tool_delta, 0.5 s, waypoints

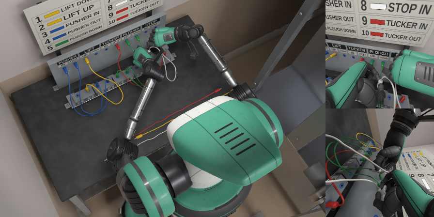R 43 1326 911, -44 73 53, -86 -17 -48, 2, tips 20 34 107, 18 57 108, 7 45 62, -11 43 56, -22 42 51. L 26 1335 852, 31 75 58, 85 5 -52, 2, tips 18 -34 107, 18 -57 108, 6 -45 63, -10 -43 56, -22 -41 51. Base. Camera 1492, 6 91 40, 100 -7 0

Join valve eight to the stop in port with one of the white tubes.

R489499542496500496498t501525483i505478484m500500500r500500500l500500500 L455490566501514494498t503475482i506523483m500500500r500500500l500500500 B500500500
